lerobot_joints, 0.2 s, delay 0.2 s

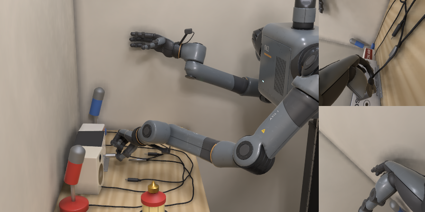R joints -24 32 14 135 -29 -32 144, 493 -430 393, 97 24 4, 23 -96 16, 96, tips 17 -13 122, 29 106 124, 6 107 125, -18 107 121. L joints 36 6 -57 74 13 -27 -19, 608 -177 43, 63 -12 -77, -11 96 -24, 0, tips 17 -37 107, 25 -54 110, 6 -45 64, -14 -42 57. Torso joints 682. Camera 693 1315 735, -15 -93 -32, -99 16 0
{"right_j1.pos": -23.6, "right_j2.pos": 31.6, "right_j3.pos": 14.3, "right_j4.pos": 134.6, "right_j5.pos": -29.3, "right_j6.pos": -32.5, "right_j7.pos": 144.1, "right_grip.pos": 100, "right_thumb_x.pos": 16.8, "right_thumb_y.pos": -12.7, "right_thumb_z.pos": 121.9, "right_index_x.pos": 29.1, "right_index_y.pos": 105.9, "right_index_z.pos": 123.5, "right_middle_x.pos": 5.6, "right_middle_y.pos": 107.0, "right_middle_z.pos": 124.6, "right_ring_x.pos": -18.0, "right_ring_y.pos": 106.8, "right_ring_z.pos": 121.1, "left_j1.pos": 35.7, "left_j2.pos": 6.3, "left_j3.pos": -57.2, "left_j4.pos": 73.9, "left_j5.pos": 13.1, "left_j6.pos": -26.9, "left_j7.pos": -19.1, "left_grip.pos": 0, "left_thumb_x.pos": 17.1, "left_thumb_y.pos": -37.1, "left_thumb_z.pos": 106.9, "left_index_x.pos": 24.5, "left_index_y.pos": -53.8, "left_index_z.pos": 109.6, "left_middle_x.pos": 5.6, "left_middle_y.pos": -44.9, "left_middle_z.pos": 63.6, "left_ring_x.pos": -13.5, "left_ring_y.pos": -42.4, "left_ring_z.pos": 56.9, "t1.pos": 682.4}

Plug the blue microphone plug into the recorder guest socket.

{"right_j1.pos": -23.4, "right_j2.pos": 31.7, "right_j3.pos": 14.2, "right_j4.pos": 134.3, "right_j5.pos": -29.3, "right_j6.pos": -32.5, "right_j7.pos": 144.1, "right_grip.pos": 100, "right_thumb_x.pos": 16.8, "right_thumb_y.pos": -12.7, "right_thumb_z.pos": 121.9, "right_index_x.pos": 29.1, "right_index_y.pos": 105.9, "right_index_z.pos": 123.5, "right_middle_x.pos": 5.6, "right_middle_y.pos": 107.0, "right_middle_z.pos": 124.6, "right_ring_x.pos": -18.0, "right_ring_y.pos": 106.8, "right_ring_z.pos": 121.1, "left_j1.pos": 38.5, "left_j2.pos": 5.8, "left_j3.pos": -57.4, "left_j4.pos": 70.1, "left_j5.pos": 15.9, "left_j6.pos": -24.9, "left_j7.pos": -20.0, "left_grip.pos": 0, "left_thumb_x.pos": 19.2, "left_thumb_y.pos": -48.0, "left_thumb_z.pos": 101.8, "left_index_x.pos": 23.5, "left_index_y.pos": -42.7, "left_index_z.pos": 102.5, "left_middle_x.pos": 5.6, "left_middle_y.pos": -44.4, "left_middle_z.pos": 63.9, "left_ring_x.pos": -13.5, "left_ring_y.pos": -42.4, "left_ring_z.pos": 56.8, "t1.pos": 682.5}
